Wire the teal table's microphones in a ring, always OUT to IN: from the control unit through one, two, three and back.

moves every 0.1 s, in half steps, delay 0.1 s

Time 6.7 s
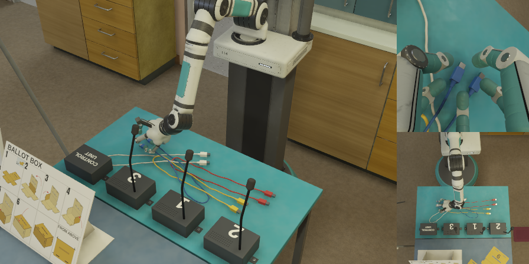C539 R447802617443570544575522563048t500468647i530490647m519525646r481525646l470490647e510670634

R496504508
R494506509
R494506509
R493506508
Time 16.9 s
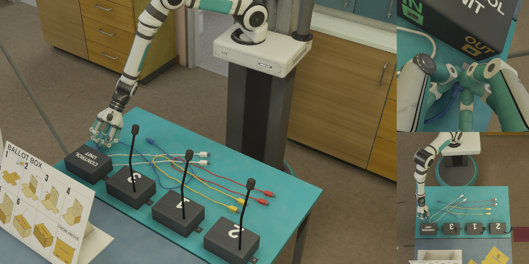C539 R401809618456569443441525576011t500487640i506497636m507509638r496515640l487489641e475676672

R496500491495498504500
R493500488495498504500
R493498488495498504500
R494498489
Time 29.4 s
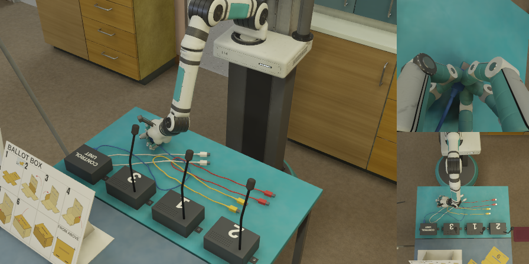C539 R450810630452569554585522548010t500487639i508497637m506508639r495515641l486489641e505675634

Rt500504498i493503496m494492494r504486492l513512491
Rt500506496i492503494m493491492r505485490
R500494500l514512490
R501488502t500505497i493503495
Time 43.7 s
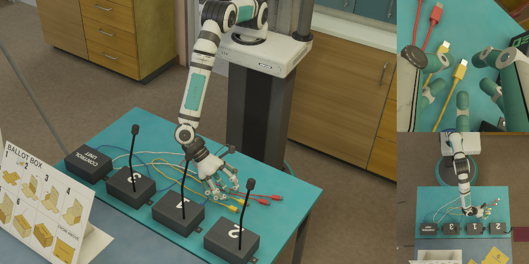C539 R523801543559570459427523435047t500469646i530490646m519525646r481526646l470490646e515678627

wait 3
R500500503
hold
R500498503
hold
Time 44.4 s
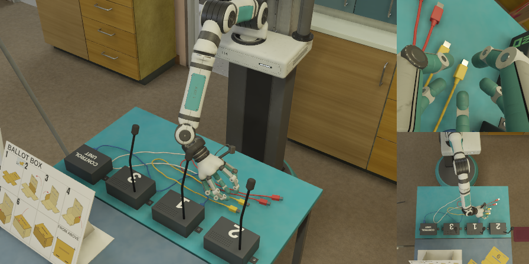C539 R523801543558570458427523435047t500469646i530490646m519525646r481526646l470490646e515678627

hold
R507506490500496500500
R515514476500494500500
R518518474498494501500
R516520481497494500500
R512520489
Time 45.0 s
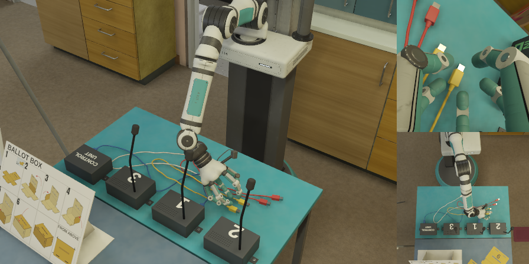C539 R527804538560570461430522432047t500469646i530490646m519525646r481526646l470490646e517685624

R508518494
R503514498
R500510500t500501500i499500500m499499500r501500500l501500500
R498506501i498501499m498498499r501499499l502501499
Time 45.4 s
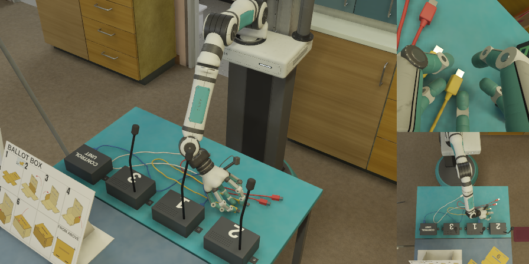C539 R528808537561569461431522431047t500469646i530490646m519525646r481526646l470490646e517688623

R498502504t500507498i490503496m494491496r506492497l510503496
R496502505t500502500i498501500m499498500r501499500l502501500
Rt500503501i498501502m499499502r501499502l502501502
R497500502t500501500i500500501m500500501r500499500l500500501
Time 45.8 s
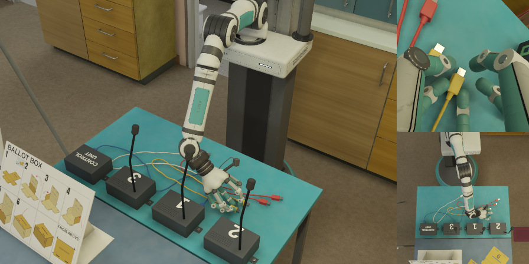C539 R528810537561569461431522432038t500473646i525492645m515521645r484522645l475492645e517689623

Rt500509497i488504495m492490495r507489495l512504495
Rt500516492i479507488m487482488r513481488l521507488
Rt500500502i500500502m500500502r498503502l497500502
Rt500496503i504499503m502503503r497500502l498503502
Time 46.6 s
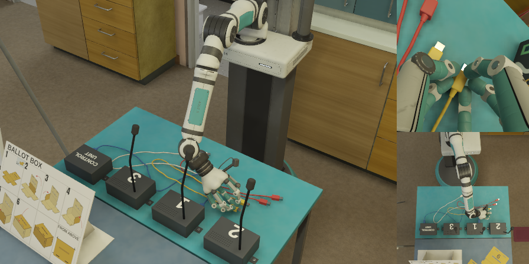C539 R527810537561569461431522432021t500481644i515495643m509512643r490519645l482491645e516690623

Rt500504500i498501501m499498501l498501500
Rt500505500i496501500m497496500r499500500
Rt500505500i495502500m497496500
Rt500501500i497501499m498498499r502497499l503502499
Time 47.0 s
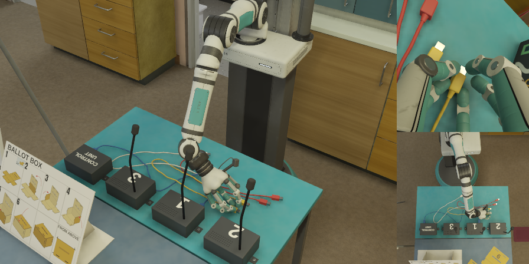C539 R527810537561569461431522432026t500482646i518494647m511514647r485522647l476492647e516690622

Rt500506496i490503493m494491493r507489494l513505494
Rt500512492i481506487m488484487r513481488l522508488
Rt500516489i477507483m486481483r515477484l526510483
Rt500510493i485506489m492487489r509482488l517510488
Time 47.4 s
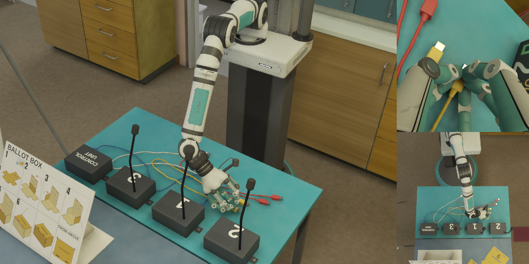C539 R527810537561569461431522432011t500489643i509496642m504507642r491518644l485491644e516690623

Rt500504498i493503496m498495497r503489495l507509495
Rt500497502i502500501m503502503r497496500l498506500
Rt500494503i506499503m504505505r495499502l494504502
Rm504504504
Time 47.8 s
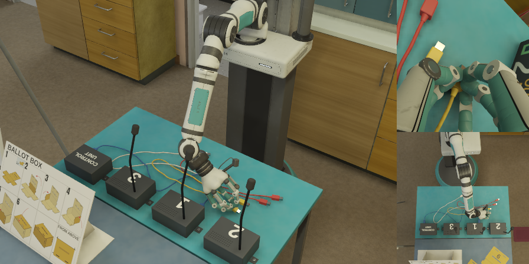C539 R527810537561569461431522432008t500489643i509497642m501506640r493518644l487490643e516690623

Rt500501500i498501499m500499500r500494498l502506499
Rt500510494i486504491m493488491r508485490l515509491
Rt500517489i477507483m488481483r513477483l524512483
Ri481506486m490484486l521512485
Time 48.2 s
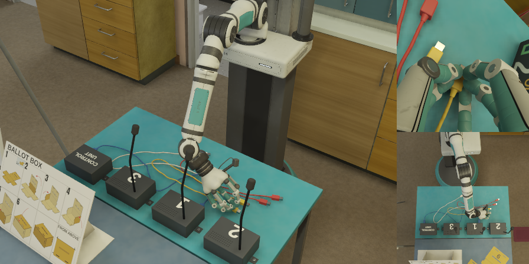C539 R527810537561569461431522432010t500488643i510497642m502507642r492518644l485491644e516690623

Rt500506497i489504493m495492495r505485492l512510492
Rt500499501i498501499m501501502r499493498l503507498
Rt500493503i506498503m506508506r494500501l496504501
Rr495499501
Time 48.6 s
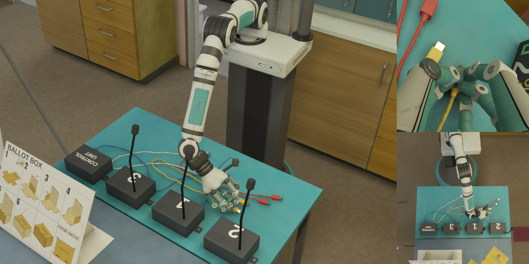C539 R527810537561569461431522432006t500489643i510498642m499503639r493518644l486491644e516690623

Rm505506504
Rt500506497i491503495m497494496r504489495l509507495
Rt500515492i481506487m490484487r511480487l520510487
Rt500516490i478507484m488482484r512477484l523511484
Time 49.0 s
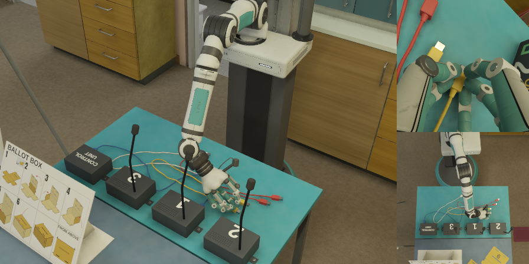C539 R527810537561569461431522432014t500486644i513497643m504508643r491519645l483491645e516690623

Rt500509494i485505489m493488490r508481487l516511488
Rt500502499i493502496m499497499r502489495l508508495
Rt500496502i502499501m504505504r497496499l499505499
Rt500494503i506498503m506508506r494499501l496504501
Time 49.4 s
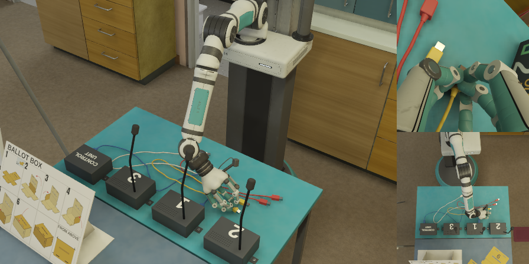C539 R527810537561569461431522432005t500490642i510498642m499503639r494517644l487490644e516690623

Rm505507506
Rt500501500i498500499m501501501r499494498l503506498
Rt500510495i486504491m493489492r507485491l514509491
Rt500516489i477507483m488481483r513477483l523512483
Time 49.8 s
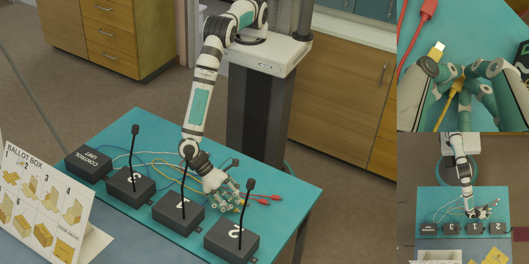C539 R527810537561569461431522432014t500486644i514497644m504509644r490519645l483491645e516690623

Rt500513491i481506486m490484486r511478485l520512485
Rt500505497i490503494m496493495r505485492l512510492
Rt500499501i498500500m501501502r500493498l504507498
Rt500493504i506498504m505507506r495500502l496504502
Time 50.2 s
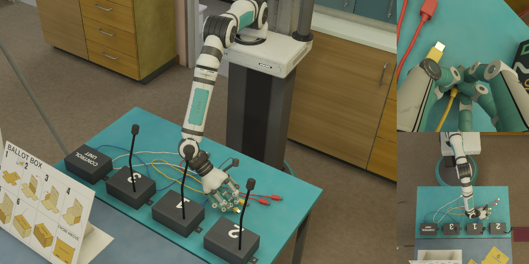C539 R527810537561569461431522432004t500491641i509498641m499503639r494517643l487490643e516690623

Rt500494503r495499501
hold
Rt500506496i491502494m497494495r504489494l509507494
Rt500514491i481506486m490485487r511480487l520510487
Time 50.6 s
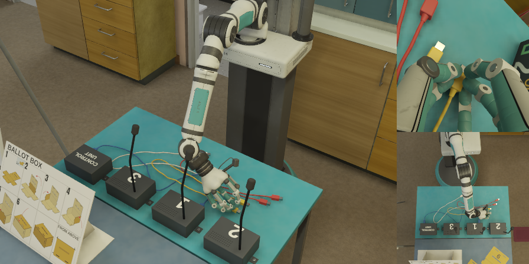C539 R527810537561569461431522432015t500485645i514497645m503509644r490519646l483491645e516690623

Rt500516490i478507484m489483484r512477484l522512484
Rt500509494i485505490m494489491r508481488l516511488
Rt500502499i494501497m499497499r502489495l508508495
Rt500496502i503499501m504505504r496496499l499505499
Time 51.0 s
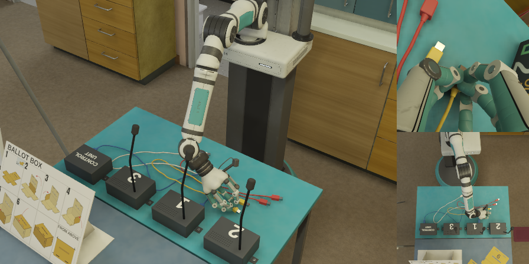C539 R527810537561569461431522432004t500491641i509499641m499503638r494517643l487491643e516690623

Rt500493503i506498503m506508506r494499501l496504501
Rt500495503
Rt500501500i498500499m501501501r499494498l503506498
Rt500510494i486504491m493489492r507485491l515509491
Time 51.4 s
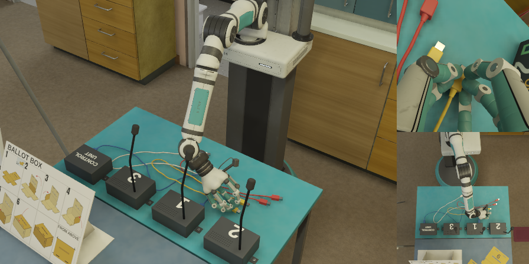C539 R527810537561569461431522432015t500485645i514497644m504509644r490519645l483491645e516690623

R500496503t500517489i477507483m488481483r513477483l523512483
R500492503t500513492i481506486m490484486r511478485l520512485
R500484503t500505497i490503494m496493495r505485492l512510492
R500474503t500499501i499500500m501501502r499492498l504507498
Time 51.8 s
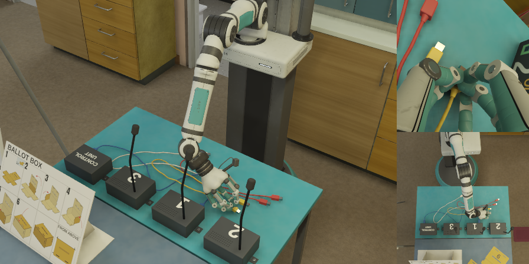C539 R527810537561569461431522432004t500491641i509499640m499503638r494517643l487491643e517688623

R500468503t500493504i506497504m506507506r494499502l496504502
R500476503t500494503i506498503r495499501
Ri504498502r496498500
R500498503t500506497i492502495m497494496r504489494l509507494
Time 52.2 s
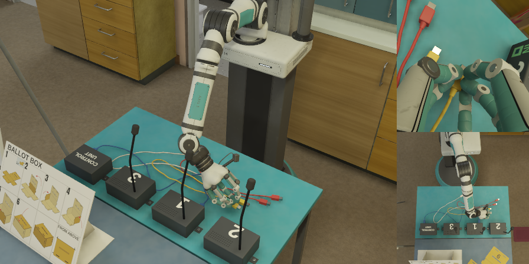C539 R527805537561569461430522432014t500485645i514497644m503508644r490519646l483491645e517685624

Rt500514491i480506487m490485487r511480486l520510486
Rt500516490i478507484m488483484r513477483l523511483
Rt500508495i486504491m494491492r507482489l514510490
Rt500501500i495501498m500499500r501490496l506508496
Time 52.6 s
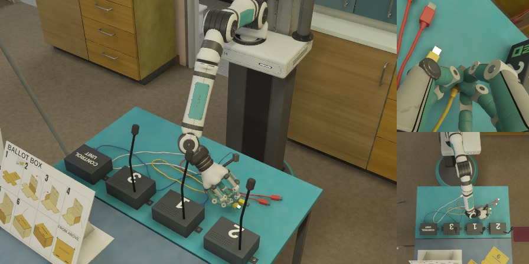C539 R527805537561569461431522432004t500491641i509498641m499503638r494517643l487491643e517685624

Rt500495503i504498503m505506506r495498501l497505501
Rt500494503i506498503m506507506r494499501l496504501
hold
Rt500502498i496501497m499498498r501492496l505506496
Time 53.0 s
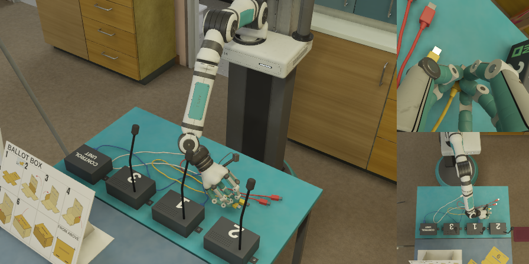C539 R527805537561569461431522432011t500487644i513497644m501507642r491519645l484491645e517685624

Rt500512493i484505489m492488489r509482489l517509489
Rt500516490i477507484m488482484r513477484l523511484
Ri482506487m492487488r510479486l519511486
Rt500504497i491502494m498495497r504487493l510509493
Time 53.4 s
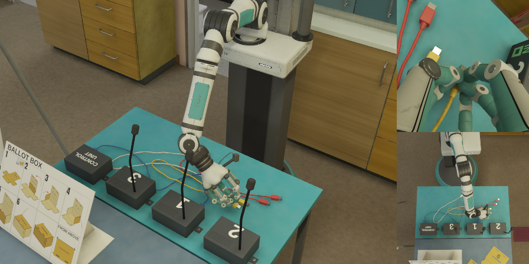C539 R527805537561569461431522432004t500491641i509498641m499503638r494517643l487490643e517685624

Rt500498501i500499500m503503503r498494498l502506498
Rt500493504i506497504m506508507r494499502l496504502
hold
Rt500497501i502499501m504505504r497497500l499505500
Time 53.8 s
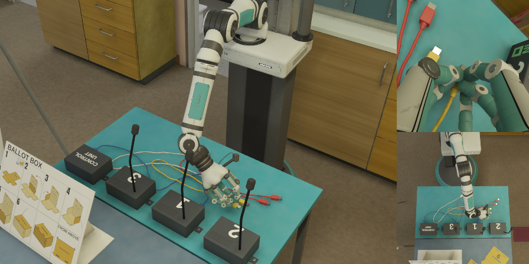C539 R527805537561569461431522432008t500488643i512497643m500505640r492518644l485490644e517685624

Rt500508496i489503494m496492494r505487493l511508493
Rt500516490i479507485m489483485r512479485l521511485
Rt500515491i479507485m489483485r512477484l522512484
Rt500508495i487504491m495491493r507483490l514510490
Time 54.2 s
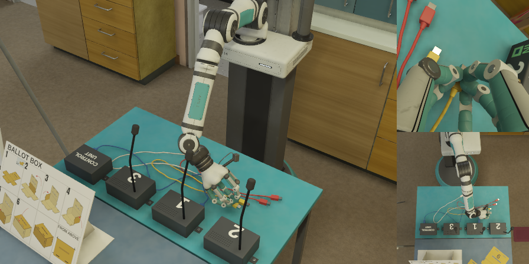C539 R527805537561569461431522432005t500490642i509498642m499504640r493517644l487491643e517685624

Rt500501499i495501497m501499500r501490496l506507496
Rt500495503i504498503m506506506r495498501l498504501
Rt500494503i506497503m506508506r494499501l496504501
Ri504498502l497504501
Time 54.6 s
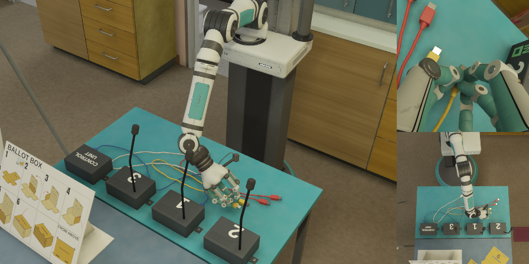C539 R527805537561569461431522432008t500488644i512498643m500505641r493518645l485490644e517685624

Rt500502499i495501497m500498499r501492497l505506497
Rt500512493i484505489m492487490r509482489l517509489
Rt500517489i478507483m488482483r513477483l523511483
Rt500511492i483506487m492487488r509480486l518511486
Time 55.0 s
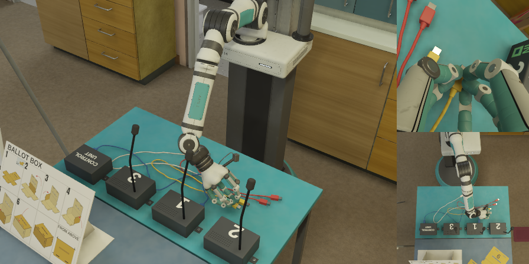C539 R527805537561569461431522432008t500489643i510497642m501506641r493518644l486491644e517685624

Rt500504498i492502496m499496498r503487494l509509494
Rt500497502i501499501m504503504r497495499l501506499
Rt500493504i506497504m507508507r493499502l495504502
Rl496504501
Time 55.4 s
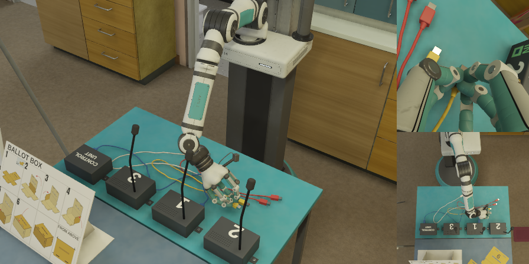C539 R527805537561569461431522432006t500489643i511498642m499503639r494518644l486491644e517685624

Rt500498500i501499500m504504503r497496499l500504499
Rt500509495i488504493m495491494r506486492l513508492
Rt500516490i478507485m488482485r513478485l523511485
Rt500514491i480507485m489483485r512478484l522512484
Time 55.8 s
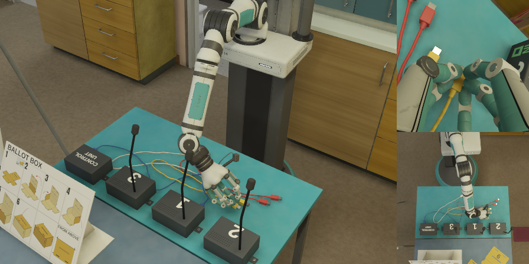C539 R527805537561569461431522432007t500490642i510498642m501505641r493518644l486491643e517685624

Rt500507495i488504491m496492493r506483490l513510490
Rt500501500i496500498m502500501r500491497l505507497
Rt500494504i505497504m508508507r492498502l495504502
Rt500494504i506497504m509509507r492499502l494503502
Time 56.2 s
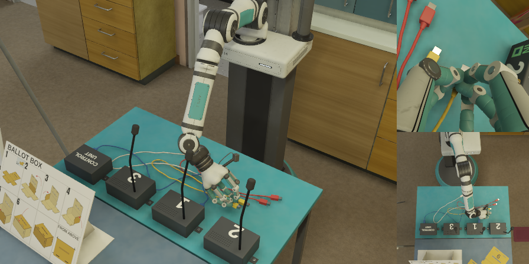C539 R527805537561569461431522432004t500491641i509499641m496502637r496517643l488491643e517685624

Rt500495502l496503501
Rt500504498i494502496m500498499r502492496l507506496
Rt500512492i483505488m491486489r510483488l518509488
Rt500516490i478507483m488481484r513478484l524511483
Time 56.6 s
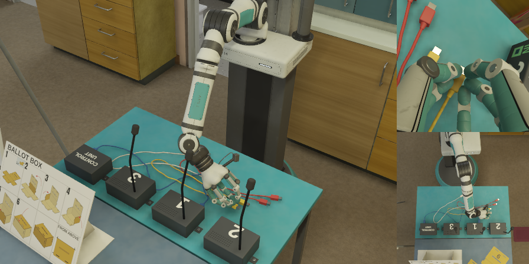C539 R527805537561569461431522432014t500486644i513497644m504509643r490518645l482492645e517685624

Rt500511493i483505488m492486489r509480487l518511487
Rt500503498i493501495m502498500r501487494l508509494
Rt500497502i502497502m510506507r493496500l499506500
Rt500493504i507496505m513510510r490501503l494504502
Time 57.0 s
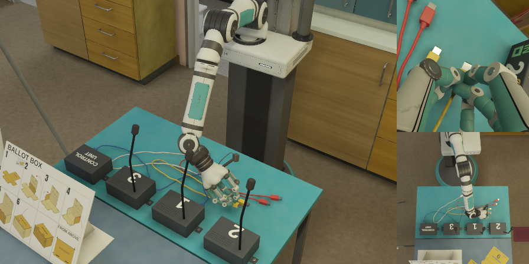C539 R527805537561569461431522432005t500491641i507501640m493500635r498515642l488491643e517685624

Rt500494503
Rt500498501i501499500m506505505r496497500l500503499
Rt500508495i488504492m496492494r506487493l513507492
Rt500516490i478507484m488483484r512479485l523510484
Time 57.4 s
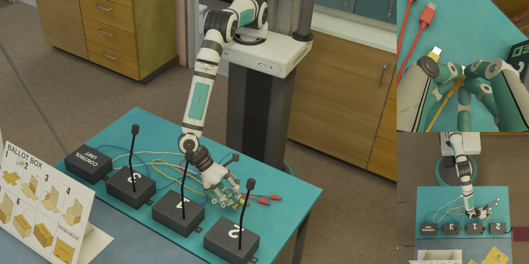C539 R527805537561569461431522432014t500486644i513497644m504509644r490518645l482492645e517685624

Rt500514491i479507485m489483485r512479485l522511484
Rt500507496i488503492m498493495r505484490l512510491
Rt500500501i498499499m507502505r497492497l503507497
Rt500494504i506496504m513509510r491500503l494504502
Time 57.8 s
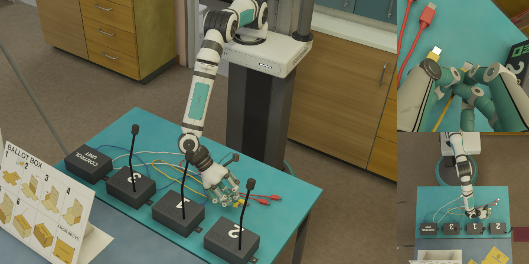C539 R527805537561569461431522432004t500492641i507501640m493501634r498516642l488491642e517685624

Rt500493503i507496504m513510510r490500503l494504502
Rt500495502l496503501
Rt500504498i493501496m500498499r502492496l507505496
Rt500513492i482505488m491486489r510483488l519508488
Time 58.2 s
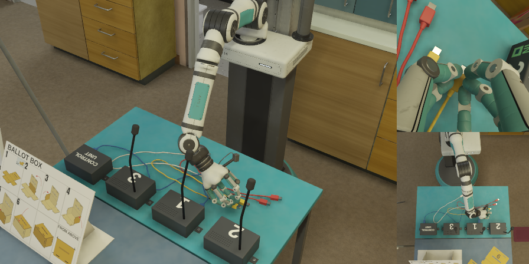C539 R527805537561569461431522432014t500485645i514497645m505509644r490518645l481492645e517685624

Rt500516489i477507483m488481483r513478483l524510483
Rt500511493i483506487m492486488r508481487l518511486
Rt500503498i492502495m502497499r502488494l507509495
Rt500497502i502498501m510505507r495495500l498506500
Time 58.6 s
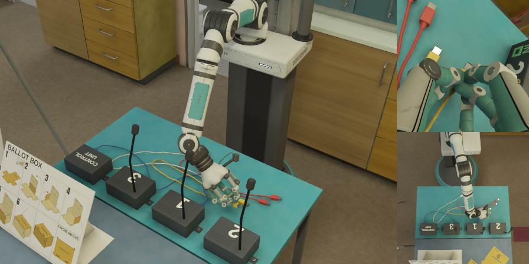C539 R527805537561569461431522432004t500492641i507501640m494501635r497516642l489491642e517685624

Rt500493504i507496504m513510510r491500503l493504503
hold
Rt500498501i500499501m507505505r496497500l500504500
Rt500508496i487504493m496492494r506488493l513507492
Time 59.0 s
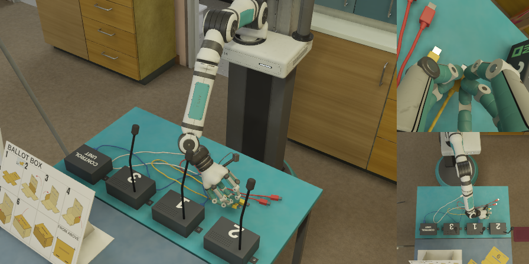C539 R527805537561569461431522432014t500485645i514497644m505509644r490518645l481492646e517685624

Rt500516490i478507484m488482484r512479485l523510484
Rt500514490i479507484m489483484r511479484l523511483
Rt500507496i487504491m497492494r505484490l512510491
Rt500500501i497500498m506501504r498491497l503507497
